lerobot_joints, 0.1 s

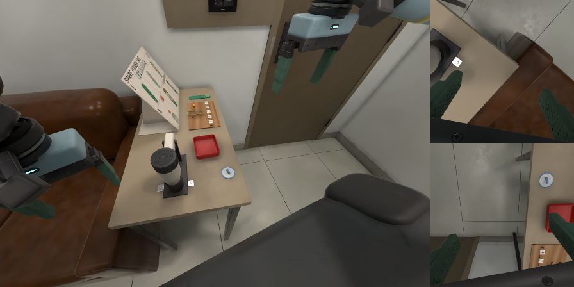R joints 161 62 -102 105 -65 108 -134, 435 -344 1109, 0 0 -100, 0 100 0, 110. L joints 127 39 -76 121 105 -104 -83, 403 152 1000, -1 2 -100, -22 98 2, 96. Torso joints 363. Base. Head -23 48. Camera 202 -31 1262, 62 -27 -74, -40 -92 0
{"right_j1.pos": 161.2, "right_j2.pos": 61.8, "right_j3.pos": -101.9, "right_j4.pos": 105.5, "right_j5.pos": -64.6, "right_j6.pos": 108.2, "right_j7.pos": -134.2, "right_grip.pos": 100, "left_j1.pos": 127.2, "left_j2.pos": 39.5, "left_j3.pos": -76.1, "left_j4.pos": 121.2, "left_j5.pos": 104.6, "left_j6.pos": -103.9, "left_j7.pos": -83.4, "left_grip.pos": 87, "t1.pos": 362.5, "forward.pos": 0.0, "left.pos": 0.0, "turn_left.pos": 0.0, "pan.pos": -23.3, "tilt.pos": 47.6}

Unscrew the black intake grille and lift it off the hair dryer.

{"right_j1.pos": 160.9, "right_j2.pos": 62.0, "right_j3.pos": -102.0, "right_j4.pos": 105.7, "right_j5.pos": -64.7, "right_j6.pos": 107.9, "right_j7.pos": -134.2, "right_grip.pos": 100, "left_j1.pos": 129.5, "left_j2.pos": 31.2, "left_j3.pos": -80.1, "left_j4.pos": 113.1, "left_j5.pos": 103.4, "left_j6.pos": -100.4, "left_j7.pos": -105.2, "left_grip.pos": 87, "t1.pos": 365.0, "forward.pos": 0.0, "left.pos": -0.1, "turn_left.pos": 0.0, "pan.pos": -23.3, "tilt.pos": 47.6}
